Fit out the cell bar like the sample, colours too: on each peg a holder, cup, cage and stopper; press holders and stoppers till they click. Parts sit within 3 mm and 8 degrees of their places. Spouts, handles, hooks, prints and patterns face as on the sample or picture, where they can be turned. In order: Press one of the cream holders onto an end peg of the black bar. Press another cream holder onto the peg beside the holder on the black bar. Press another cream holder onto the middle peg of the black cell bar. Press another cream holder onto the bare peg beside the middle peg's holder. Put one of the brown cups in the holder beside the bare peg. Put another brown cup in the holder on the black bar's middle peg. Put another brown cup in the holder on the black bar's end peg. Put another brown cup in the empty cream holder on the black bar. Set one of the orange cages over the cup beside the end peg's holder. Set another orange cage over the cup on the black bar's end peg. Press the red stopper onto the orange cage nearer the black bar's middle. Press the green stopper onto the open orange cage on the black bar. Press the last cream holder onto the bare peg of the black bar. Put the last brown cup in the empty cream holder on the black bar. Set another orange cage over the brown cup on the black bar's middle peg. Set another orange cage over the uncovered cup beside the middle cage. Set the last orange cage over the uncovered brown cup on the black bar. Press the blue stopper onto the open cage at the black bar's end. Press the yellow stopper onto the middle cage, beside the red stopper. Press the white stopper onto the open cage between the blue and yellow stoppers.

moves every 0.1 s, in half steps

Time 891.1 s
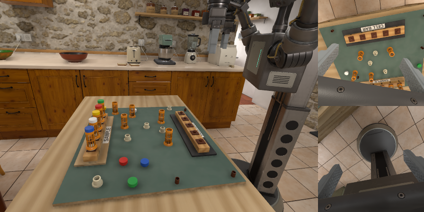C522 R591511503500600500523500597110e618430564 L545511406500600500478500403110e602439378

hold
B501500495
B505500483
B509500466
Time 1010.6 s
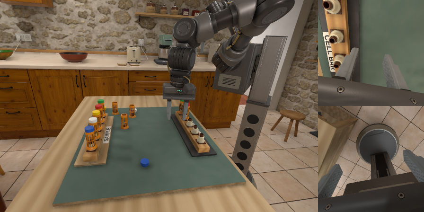C522 R568523552500600500558500582110e616442598 L516570391500600500400500501045e574473386

L412498565
L411500566e408524508
L412502565
L410504563
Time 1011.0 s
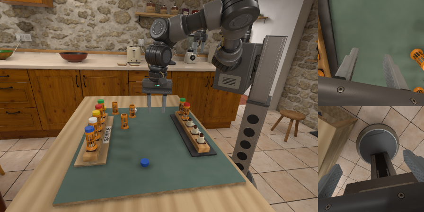C522 R568523552500600500558500582110e615442598 L497570404500600500400500501045e554477388

L410504563
L411504566
L412504565e413504553
L412504565e415492567
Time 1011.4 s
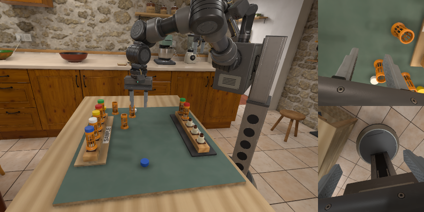C522 R568523552500600500558500582110e616442598 L477572417501600500400501500045e534482396

L412502565e417496571
L411504566e421500576
L409504565
L415506560
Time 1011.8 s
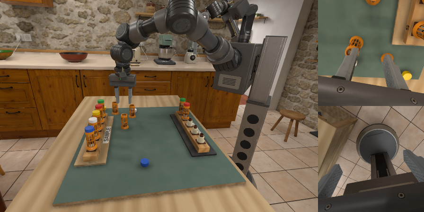C522 R568523552500600500558500582110e616443598 L459573431501600500400501500045e517481413

L430504553
L446502540
L464498526
L481498513
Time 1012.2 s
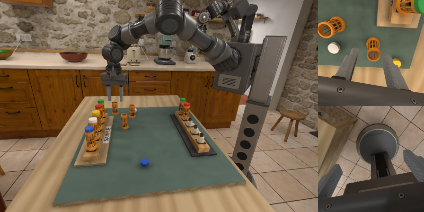C522 R568523552500600500558500582110e616443598 L449574438501600500400501501045e508482426

L494498505
hold
hold
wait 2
L501500498
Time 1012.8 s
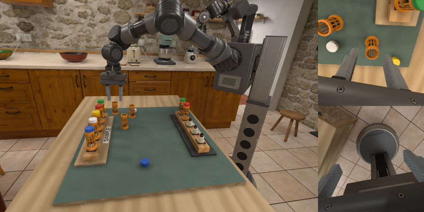C522 R568523552500600500558500582110e616443598 L448574439500600500400500501045e507482426

hold
hold
hold
L499512502
L496526502
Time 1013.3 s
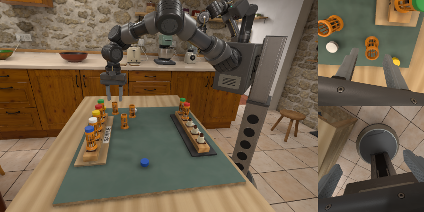C522 R568523552500600500558500582110e616443598 L448574439500600500400500501045e507482426

L497534500
L497532500
L499524502
L499514502
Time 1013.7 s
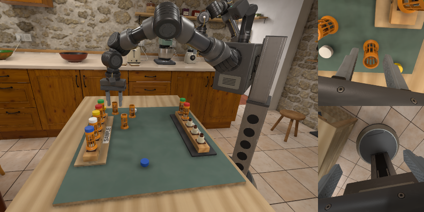C522 R568523552500600500558500582110e616443598 L448581439500600500400500501045e505486426

hold
hold
hold
L501500498500500500477
hold
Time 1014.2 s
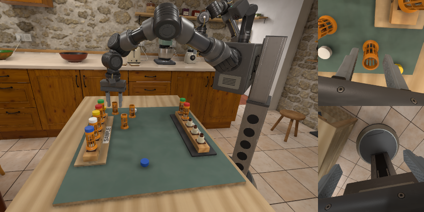C522 R568523552500600500558500582110e616443598 L447582439500600500400500501045e505487426

L502500501
hold
hold
L500500500
L501494498500500500496
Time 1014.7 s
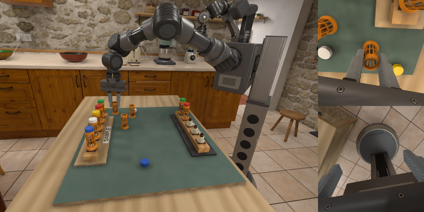C522 R568523552500600500558500582110e616443598 L448582439500600500400500501025e505487426

L503482495
L517472483
L537464462
L558464443
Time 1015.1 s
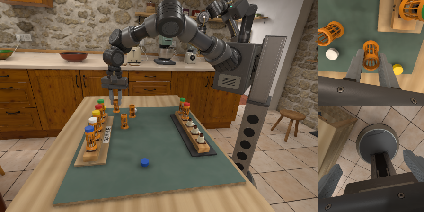C522 R568523552500600500558500582110e616443598 L451577435500600500400500501025e509484421

L571466433
L579472431
L584476435
L586480441
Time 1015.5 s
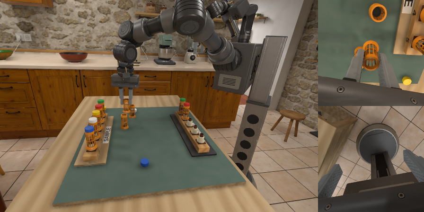C522 R568523552500600500558500582110e616443598 L467571421499600501400499501025e525482404

L591480445e584484442
L595482447e587476451
L597482451
L601484459
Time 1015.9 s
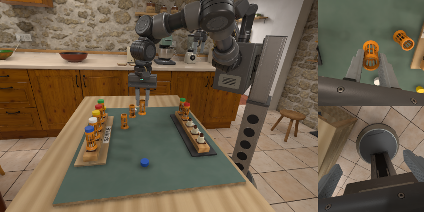C522 R568523552500600500558500582110e615442598 L487567410499600500400499501025e543478392

L602486465
L605488470
L606488475
L604490481
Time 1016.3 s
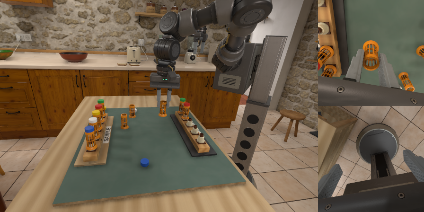C522 R568523552500600500558500582110e615442598 L508565404499600500400499501025e565474387

L605492487
L598494494
L584496496
L560500499e559512493
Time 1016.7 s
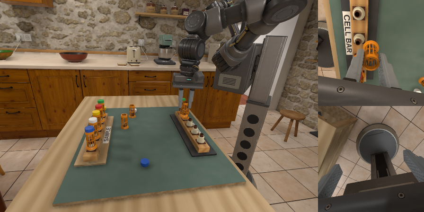C522 R568523552500600500558500582110e615442598 L529564402499600500400499501025e585471386

L539504501e537524487
L520506500e518520488
Le505508496
L502500501
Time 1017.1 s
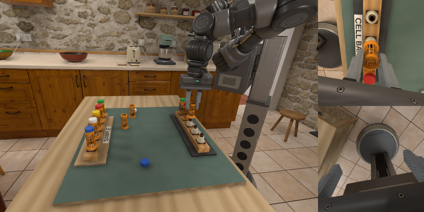C522 R568523552500600500558500582110e615442598 L534565402500600500400500501025e590475384

hold
hold
L501512498
L500524497
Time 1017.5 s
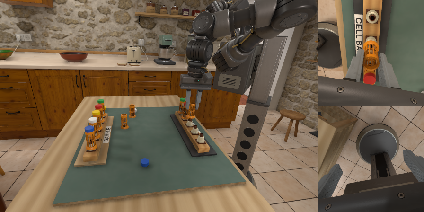C522 R568523552500600500558500582110e615442598 L534565402500600500400500501025e590476384

L500530500
L499528502
L499524502
L500522500
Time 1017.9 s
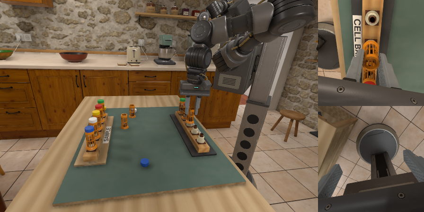C522 R568523552500600500558500582110e615442598 L534571402500600500400500501025e588479382

L500522500
L500522500
hold
L500508500
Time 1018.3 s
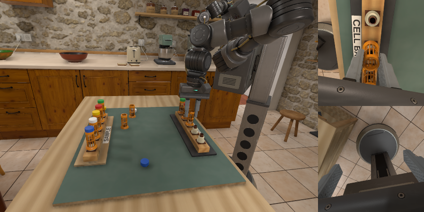C522 R568523552500600500558500582110e615442598 L534573402500600500400500501026e587480381

L500504500
L500500500
L500498500
hold
